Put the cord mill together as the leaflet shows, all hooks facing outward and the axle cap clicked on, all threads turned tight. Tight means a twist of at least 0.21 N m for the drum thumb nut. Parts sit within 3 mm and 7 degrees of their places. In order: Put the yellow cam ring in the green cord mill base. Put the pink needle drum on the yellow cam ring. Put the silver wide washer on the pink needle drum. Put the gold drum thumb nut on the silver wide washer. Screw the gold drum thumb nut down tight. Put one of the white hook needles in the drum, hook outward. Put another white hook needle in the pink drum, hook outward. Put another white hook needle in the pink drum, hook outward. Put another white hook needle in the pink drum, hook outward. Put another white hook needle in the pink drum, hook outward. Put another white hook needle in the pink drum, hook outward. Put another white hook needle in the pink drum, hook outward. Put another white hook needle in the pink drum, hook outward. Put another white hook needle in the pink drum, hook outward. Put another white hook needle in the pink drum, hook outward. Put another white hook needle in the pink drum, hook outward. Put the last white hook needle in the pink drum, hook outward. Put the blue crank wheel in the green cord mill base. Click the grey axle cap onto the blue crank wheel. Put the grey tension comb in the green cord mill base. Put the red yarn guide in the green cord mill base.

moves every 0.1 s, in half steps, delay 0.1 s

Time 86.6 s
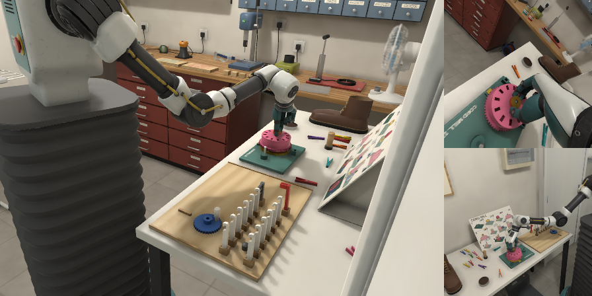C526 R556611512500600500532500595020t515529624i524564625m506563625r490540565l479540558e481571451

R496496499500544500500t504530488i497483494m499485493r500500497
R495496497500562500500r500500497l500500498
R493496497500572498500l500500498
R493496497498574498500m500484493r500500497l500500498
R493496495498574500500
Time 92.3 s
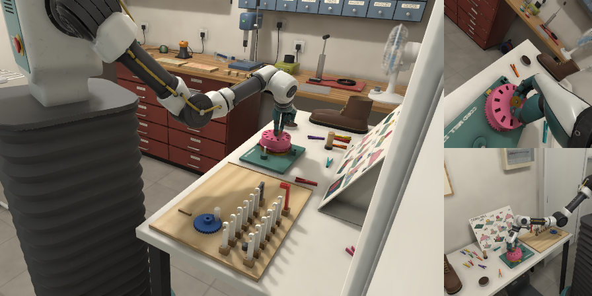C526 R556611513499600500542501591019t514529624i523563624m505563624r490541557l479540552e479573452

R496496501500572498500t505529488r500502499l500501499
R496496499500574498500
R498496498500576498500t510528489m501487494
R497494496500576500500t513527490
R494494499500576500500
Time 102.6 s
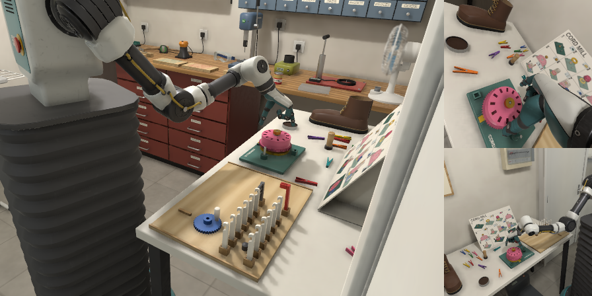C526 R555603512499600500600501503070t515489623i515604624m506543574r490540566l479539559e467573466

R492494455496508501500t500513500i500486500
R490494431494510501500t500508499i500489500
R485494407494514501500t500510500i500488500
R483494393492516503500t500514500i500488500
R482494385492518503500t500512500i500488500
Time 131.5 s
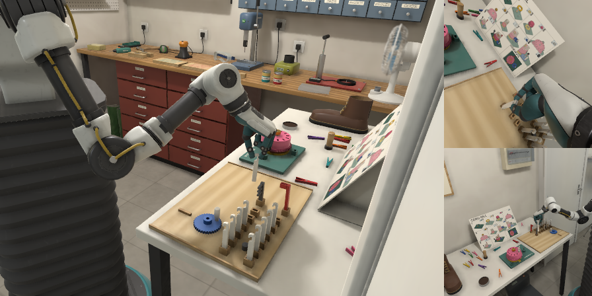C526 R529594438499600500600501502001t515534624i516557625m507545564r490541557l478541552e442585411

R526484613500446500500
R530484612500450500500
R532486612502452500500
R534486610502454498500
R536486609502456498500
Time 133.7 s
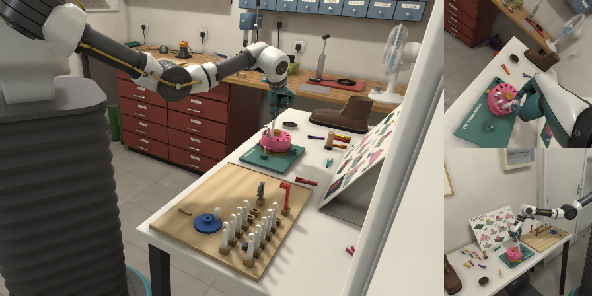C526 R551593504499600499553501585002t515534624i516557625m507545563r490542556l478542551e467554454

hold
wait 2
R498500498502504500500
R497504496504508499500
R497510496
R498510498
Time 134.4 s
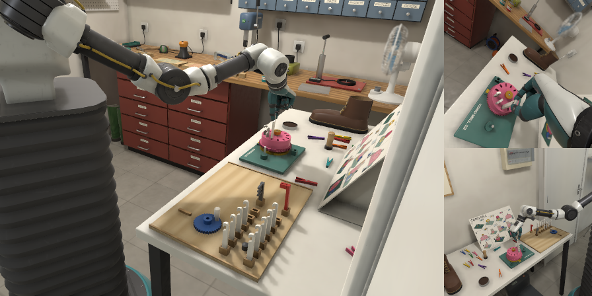C526 R551594503500600501556499583002t515534624i516557625m507545563r490542556l478542551e466556453

R496508501
R496504501
hold
R498498500
hold
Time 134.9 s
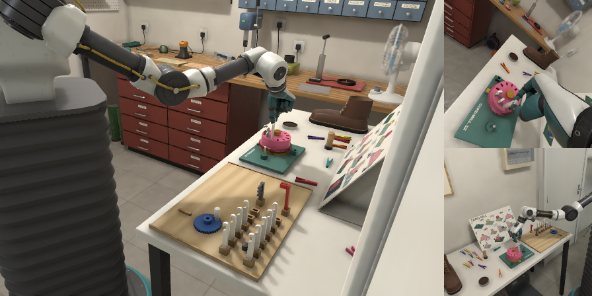C526 R551596503500600501556499583002t515534624i516557625m507545563r490542556l478542551e466556453

hold
R496496501
R496502501
R496514501
R496530501500502498500
R496544501
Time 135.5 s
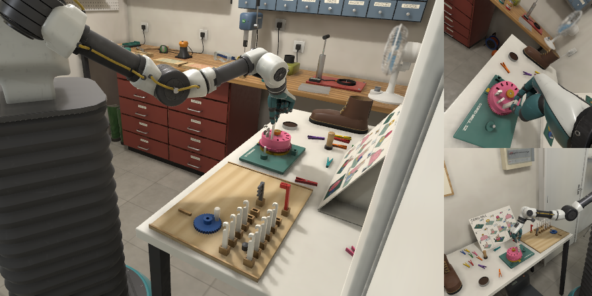C526 R551598503500600501556499583002t515534624i516557625m507545563r490542556l478542551e465557453

R492542503500512498500
R487528508500532498500
R480510514502550498500
R479500518502562498500
R481496518500560498500
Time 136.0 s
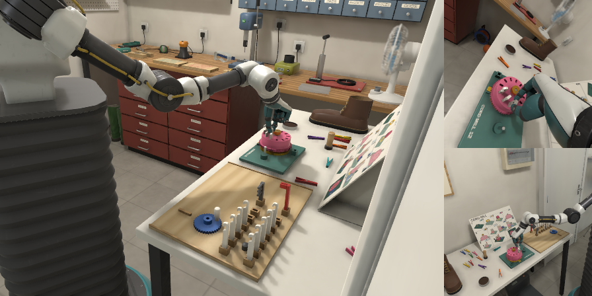C526 R549606505501600501575498567002t515534624i516557625m507545563r490542556l478542551e457563456

R487496517500548498500
R492498512498532500500t501509497i502491497
R495500505498516500500t500501500i500499500
Rt500498500i500502500
Rt500496500i499504500
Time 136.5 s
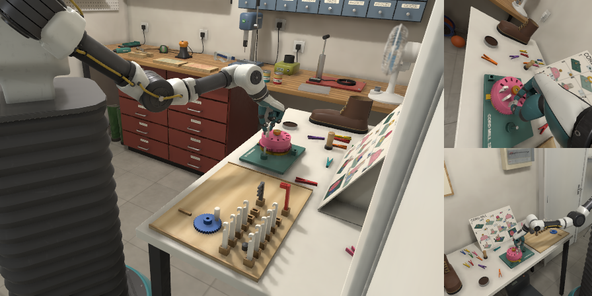C526 R547606508501600500591499541004t515533624i516558626m507545563r490542556l478542551e453563461

Rt500493500i499508500m500500502r500499502l500499501
Rt500493500i499508500m500498504r500499504l501498503
Rt500497500i500505500m500498507l501498506
R498496500m500499504r500499506l500500504
R498486500r500499505l500499503
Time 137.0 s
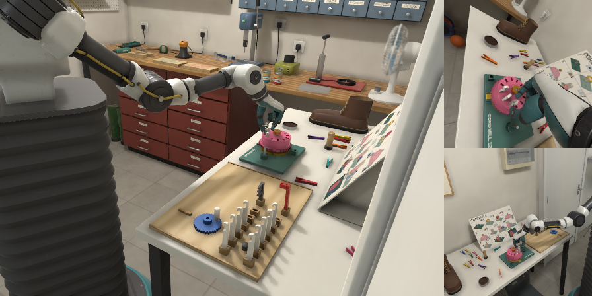C526 R547606508501600500591499541014t515526624i515566626m507543568r490541560l479540555e453563461

R498472498t500501500m500500502r500499505l500500502
R496452489500504500500r500500502
R495440470500508500500r500500502l500500502
R491456437500516500500m499500502
R489480404500524500500m499500502
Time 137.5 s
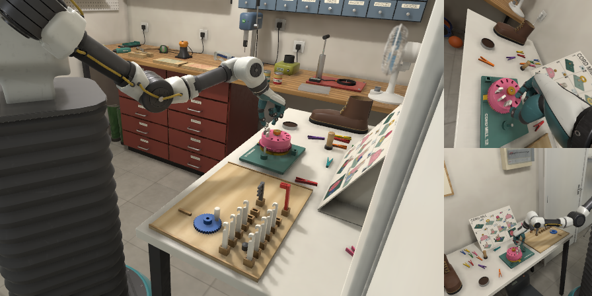C526 R546597504502600500593498538013t515527624i515567626m507543571r490540566l478540558e453565459

R487500382500530502500m500500502l501500501
R488500378500532502500m500500502
R489500380498530502500
R487500382498530500500
R487500382498530500500
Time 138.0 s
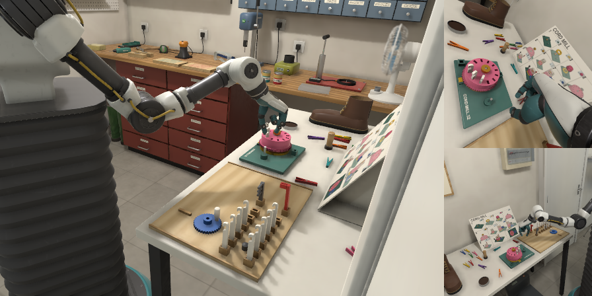C526 R544597475501600500599499514013t515527624i515567626m506543574r490540566l479539560e449577443

R487500382500532500500
R489498382500530502500
R487500382498530502500
R487500382498530502500
R488500384498530500500
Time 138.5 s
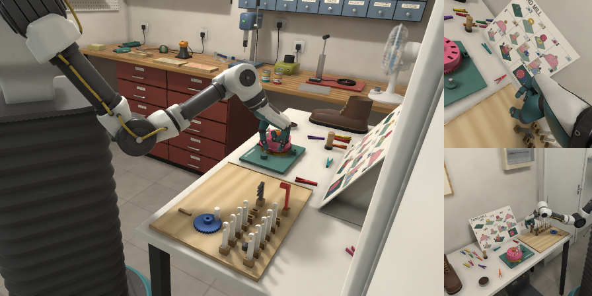C526 R541598445500600500599500487013t515527624i516567626m506543574r490540566l479539560e448583421

R487500382500530500500
R487500382500530500500
R487498382498530502500
R488498384498530502500
R489506394500528502500
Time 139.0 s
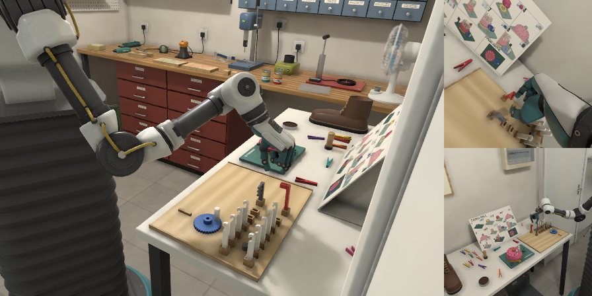C526 R538599416500600500592500462013t515527624i516567626m506543574r490540566l479539560e446579393

R490514410500524500500
R494520444500516500500
R496522476
R497516496
R498506502498500500500
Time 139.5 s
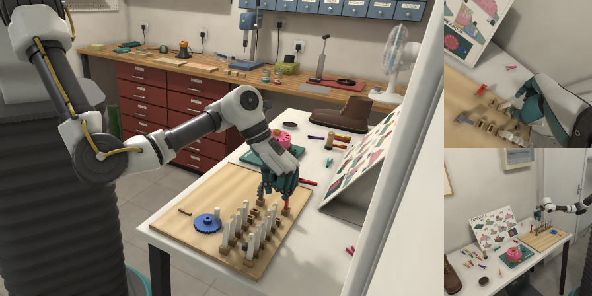C526 R537603400499600501586501449013t515527624i516567626m506543574r490540566l479539560e444575381

hold
hold
hold
R498510502
R498524502500502498500
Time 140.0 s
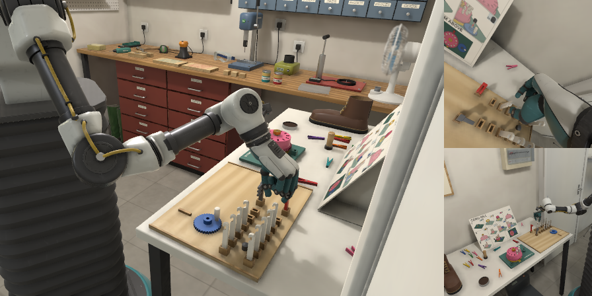C526 R537605400499600500586501449013t515527624i515567626m506543574r490540566l479539560e443576382

R498530502
R498524502t500504500i500494500
R498514502502502500500
R498506502t500504500i500494499
Rt500504500i501493499
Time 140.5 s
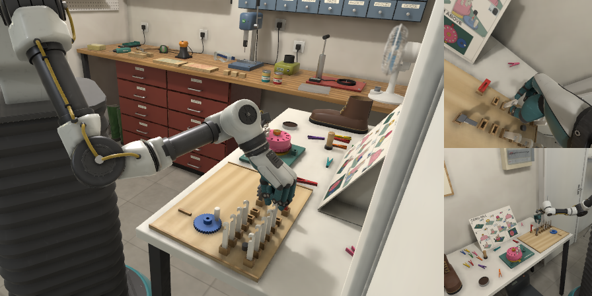C526 R537610400500600501585501447006t515531624i516561626m506543574r490540566l479539560e442578384

hold
Rt500504500i500496500
Rt500503499i500498499r500500499
Rt501510497i501492497m500500498r500500497l500500498
R498498500t502516495i503486494m500500497
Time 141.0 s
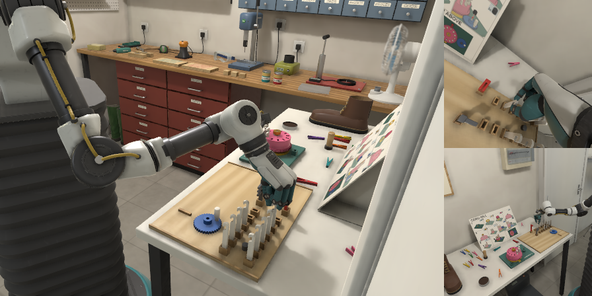C526 R537610400500600501585501447002t515533624i516558625m506543574r490540565l479540559e442578384

Rt502516494i503485494r500500497l500500497
R498490500t501516495i502484494m500500497r500500497
R498478502m500500497l501500498
R498456502m500500497r500500497l501501498
R499434504m500500497r500500497l501501498
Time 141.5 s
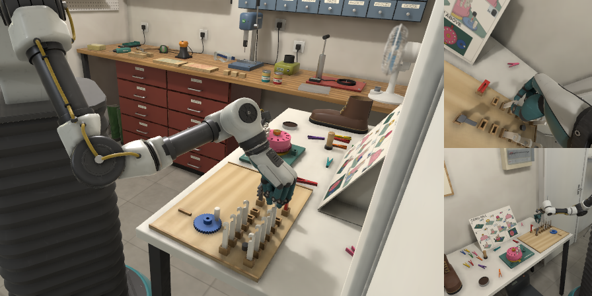C526 R537607400500600501585501447001t515534624i516557625m506543569r491540561l479540555e443577382

R503430528498488500500
R508448570498470500500i503485494m500500497r500501497l500500498
R513470605500456500500
R514482622500450500500t503516494m500500497r499501498l500500498
R514486623500448500500
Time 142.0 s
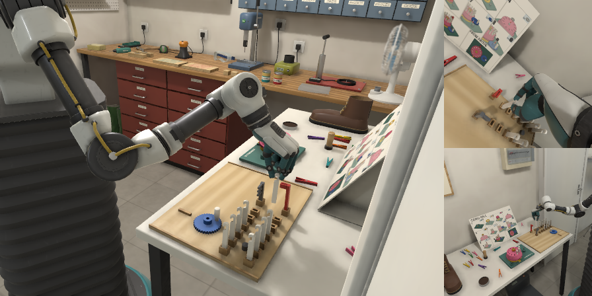C526 R539596417500600500595500470001t515534624i517557625m506544565r491541557l479540553e448579395

R514486622500446500500
R514484622500446500500m500501499r500501499l500501499
R513484618500448500500
R513486620502448498500
R513486620502448498500r500502499
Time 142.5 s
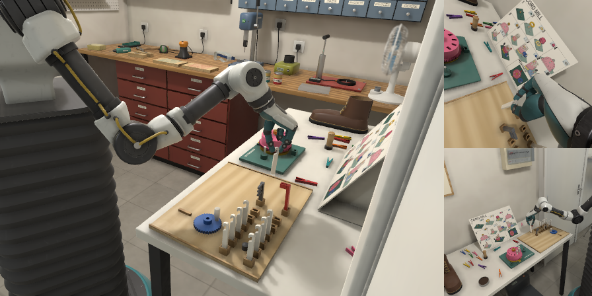C526 R543593447499600499599501516001t515534624i517557625m506545563r490542556l478542551e452580419

R513484620502448500500
R513484620500448500500
R511484620500448500500
R511484618502450500500
R511482618502448500500
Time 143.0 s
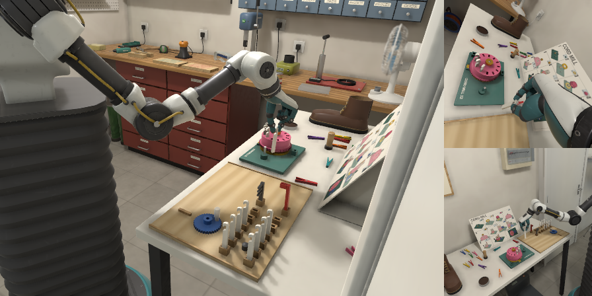C526 R547591477499600499582501557001t515534624i517557625m506545563r490543556l478542551e459571439

R513484620502448498500
R512488612500452498500
R510496600500458498500
R505508572502468500500
R500520536502484500500
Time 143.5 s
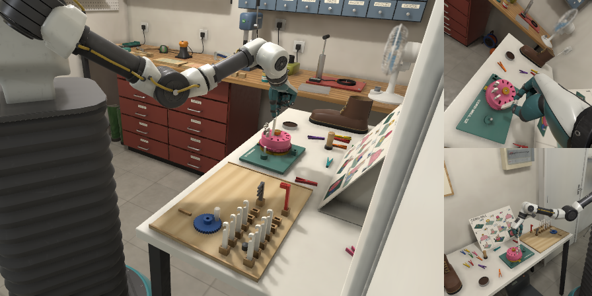C526 R551590503500600499554501584001t515534624i517557625m506545563r490543556l478542551e467554454

R498520511
R498510500
hold
hold
hold
R496496499502508498500
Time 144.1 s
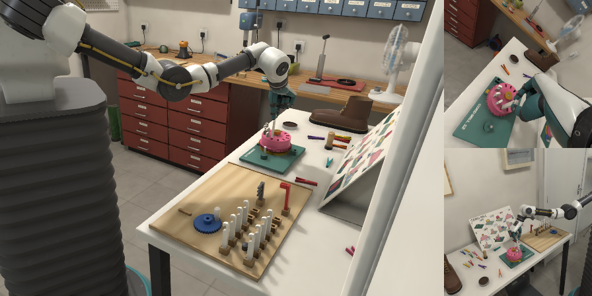C526 R551593504500600500553500585001t515534624i517557625m506545563r490543556l478542551e467553454

R495498497502514498500t504515495
R493504497502514498500
R495506497
R496508499500504500500
R498506500
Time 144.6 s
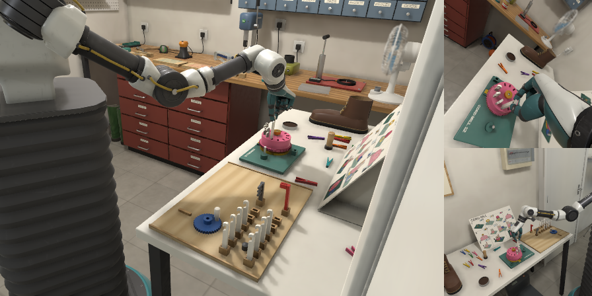C526 R551594503501600501560499580002t518534624i517557625m506545563r490543556l478542551e465557454

R498506500t501516495
R496504501
hold
hold
R498496500
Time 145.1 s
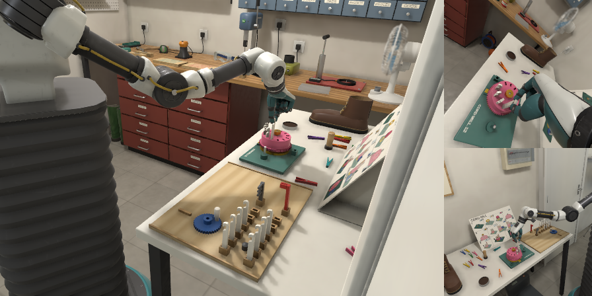C526 R551596503501600501560499580002t517534624i517557625m506545563r490543556l478542551e464557454

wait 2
R496508501500498500500
R496522501500496500500
R496540499500494500500
R496546501
R489536506500516500500
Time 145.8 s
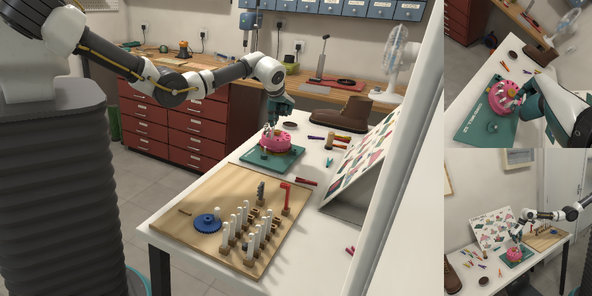C526 R551602503500600501558499582002t517534624i517557625m506545563r490543556l478542551e465558453

R484516511500542500500
R477502518500560500500
R477496520500564500500
R481496520500554500500t501515495
R490496514500540498500t500512496i501488495
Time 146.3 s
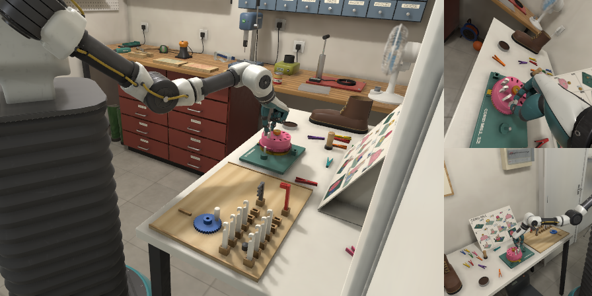C526 R547606507500600501584500554002t517534624i517557625m506545563r490543556l478542551e455563459

R495498507498522500500t500504499i500496499
R496500503498508500500t500499500i500501500
Rt501497500i501503500
Rt501495500i500505500
Rt500493500i499508500m500500502r500498504l500499501
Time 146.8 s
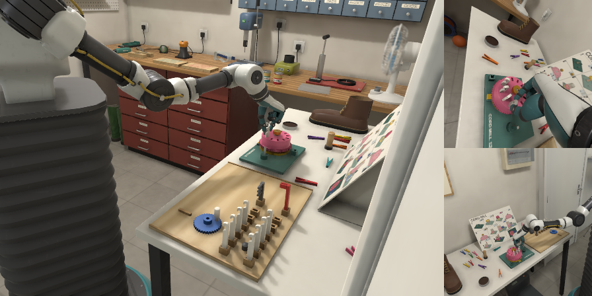C526 R547606508500600500591500542005t516532624i517559625m506545563r490543556l478542551e454563461

Rt499496500m500499507l501498505
Ri499503500m500499505r500498507l500499504
R498490500l500499503
R498478500m500499504l500500502
R495458493500502500500r500500502
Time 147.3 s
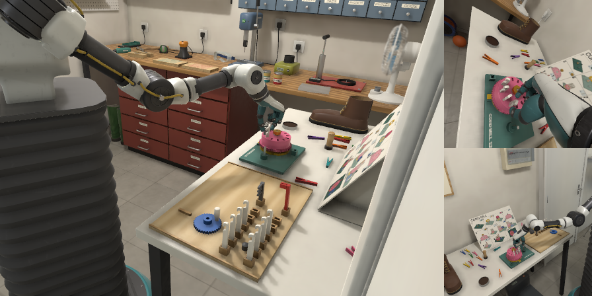C526 R547606508500600500591500542013t516527624i516566625m506543569r490541563l478540556e454563461

R490444479500506500500r500500502l500500502
R485448450500512500500m500500502
R477472415500522500500m500501502r500500502l500500502
R471492391500528500500
R469502384498530500500
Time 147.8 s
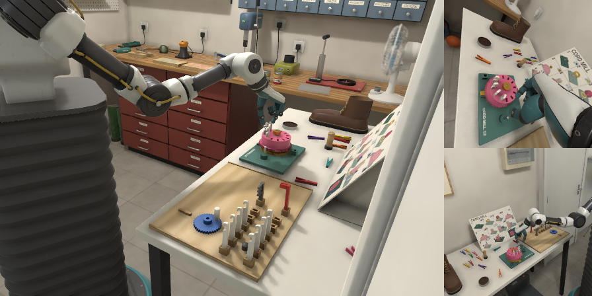C526 R543597496500600501595499532013t516527624i516566625m507543573r490541565l478540558e449571455

R471502381498530500500
R469502384498530502500l501499501
R469500384498530502500
R469500384498530500500
R471502383498532500500
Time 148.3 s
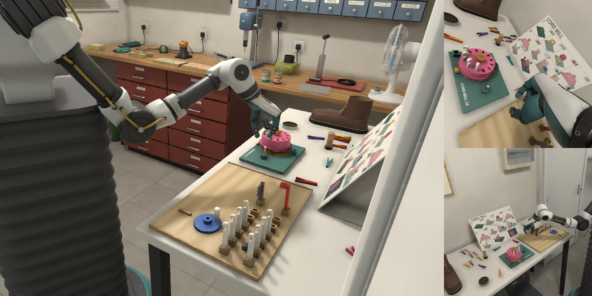C526 R536597466500600500600500506013t516527624i516566625m507543574r490541566l479539560e443582437

R469502384500532500500
R469500384500530502500
R469500382498530502500
R471500383498530500500
R469502386498530500500
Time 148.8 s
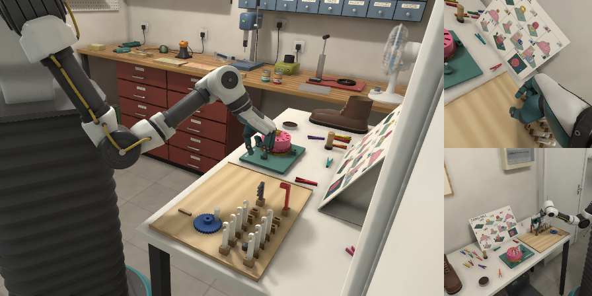C526 R529598437500600500598500480013t516527624i516566625m507543574r490541566l479539560e439587411

R469502384498530500500
R469500384498532500500
R472504391500530502500
R475510403500526502500
R481518430500518500500
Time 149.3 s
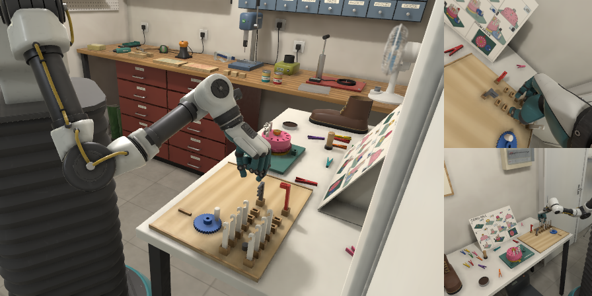C526 R522600408499600500589501455013t516527624i516566625m507543574r490541566l479539560e435577375

R489524463498510500500
R496520491
R498510502
R501502504500500500500
hold
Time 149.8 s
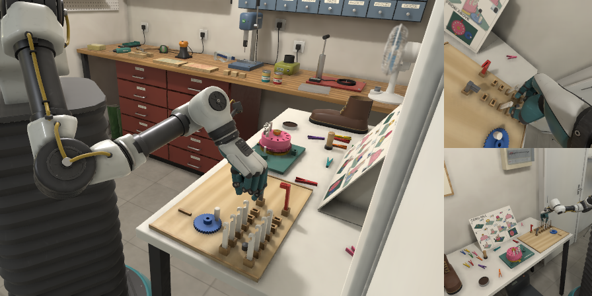C526 R520605401499600500586500450013t516527624i516566625m507543574r490541566l479539560e432574370

hold
R498496502
hold
R499502504
R498514502500502500500
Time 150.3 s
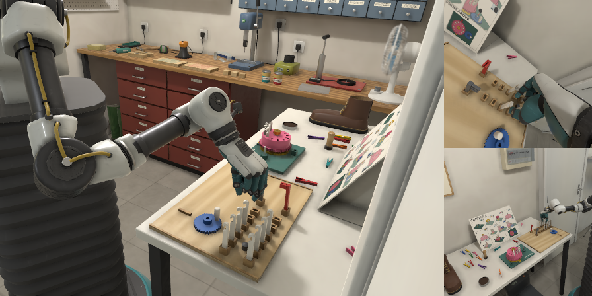C526 R520605401499600500586501449013t516527624i516566625m507543574r490541566l479539560e432574370

R498522502500504500500
R498524502
R498518502500502498500t500504500i500495500
R498510502
Rt499504500i500495500
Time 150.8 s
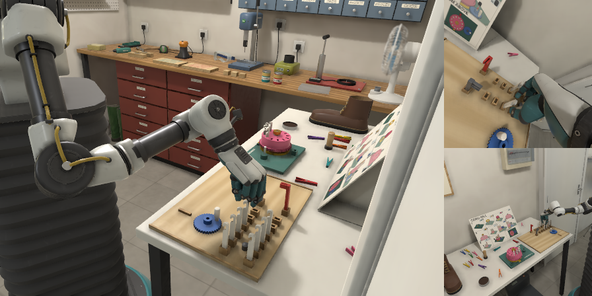C526 R520610401500600500585500448010t516529624i516564626m507543574r490541566l479539560e430577373

Rt499504500i500495500
Ri500495500
Rt500504500i501495500
Rt501500500i500498500
Rt501506498i501493497m500500499r500500499l500500499
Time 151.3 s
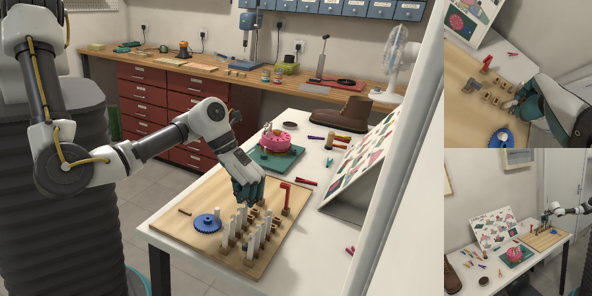C526 R520610401500600500585500448003t515533625i516558626m507543574r490541566l479539560e430577373

Rt501513496i502487495m500500497r500500497l500500497
Rt501518494i503484493l501500497
Rm500500497r500500497
R501498504t502517494i503484494m500500497r499500497l501501497
Rm500500497
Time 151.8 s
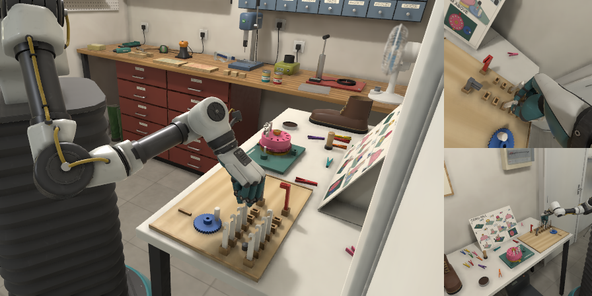C526 R520610401500600500585500448001t514534624i516556625m507544571r491540563l480539557e430577373

Rm500500497r500500497
Rm500500497r500501497l500500498
hold
Rm500500497r500501497l500500498
R500496502
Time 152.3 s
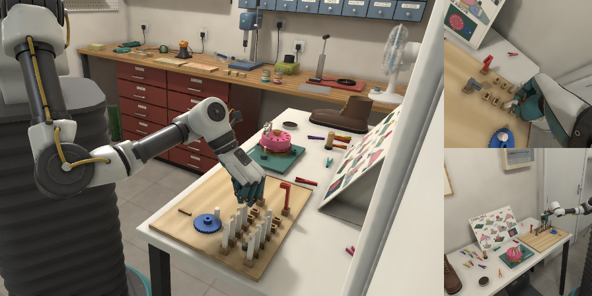C526 R520610401500600500585500448001t515534624i517557625m507544566r490541559l479540553e430577374

R501484504
R499468504t503516495m500501498r499501499l500501499
R499444506500498500500
R502428514500494500500
R515438550500480500500
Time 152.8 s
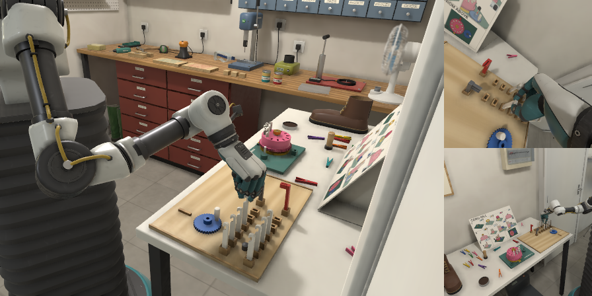C526 R520603402500600500586500448002t515534624i517557625m507545563r490542557l478541551e434573370

R524464589500464502500r500501499l500501499
R531480616500452502500
R534484624498448500500
R536486622500448498500
R536488620500448498500
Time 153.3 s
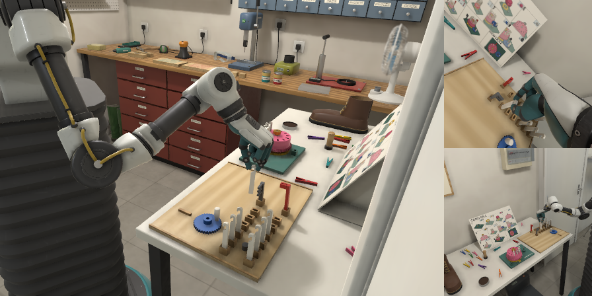C526 R527595425499600500598501480002t515534624i517557625m507545563r490543556l478542550e440584400

R533486616500448500500
R533486616500450500500
R533484618502450500500
R531486618502450498500
R531484616500448498500
